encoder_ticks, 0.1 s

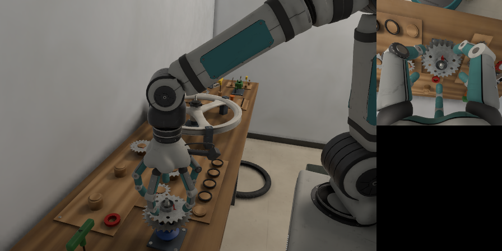R joints -23 2 122 0 56 -29, 437 158 132, 0 -1 -100, 62 79 -1, 97, tips 0 -56 147, 54 -17 146, 33 46 146, -34 46 146, -54 -18 146. Torso joints 565. Camera 200 604 553, 35 -83 -44, -91 -40 2
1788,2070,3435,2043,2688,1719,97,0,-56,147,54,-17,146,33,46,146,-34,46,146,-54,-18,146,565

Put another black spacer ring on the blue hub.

1821,2010,3487,2044,2653,1707,76,0,-45,147,43,-14,146,26,36,146,-26,37,146,-44,-14,146,565
